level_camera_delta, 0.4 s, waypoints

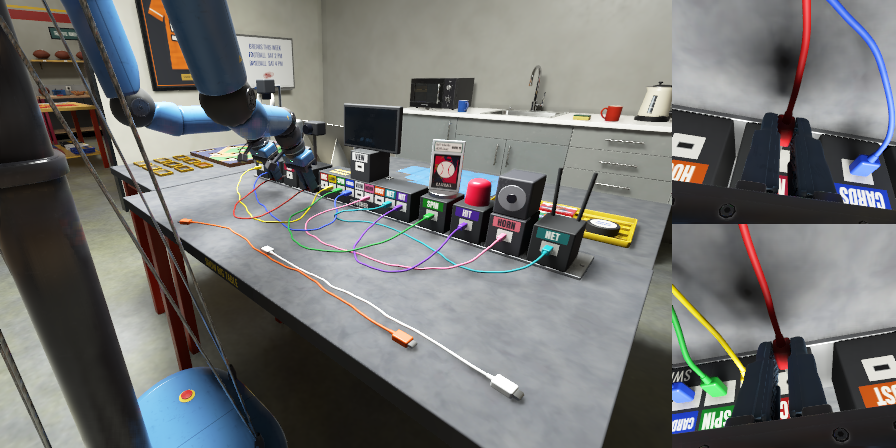R -84 313 1065, 30 91 31, -71 0 70, 13. L -214 315 1193, 30 91 30, -71 0 70, 13. Base. Camera 377, 0 39 92, 100 1 0

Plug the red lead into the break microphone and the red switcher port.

R507502503500500499487 L507499506500500500487 B500500500
